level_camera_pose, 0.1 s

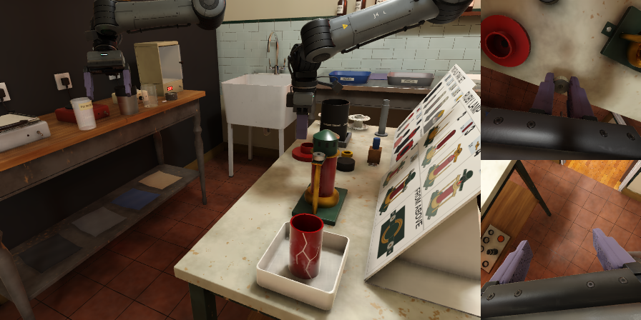R -387 164 887, 12 82 -56, -98 0 -21, 94. L 167 290 835, -1 100 0, -25 0 -97, 23. Base. Camera 415, -2 40 91, 100 4 0
R403541472512582444402500479094 L542573459499600500475500403023 B500500500

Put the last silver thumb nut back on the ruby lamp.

L544565451500600500514500401019
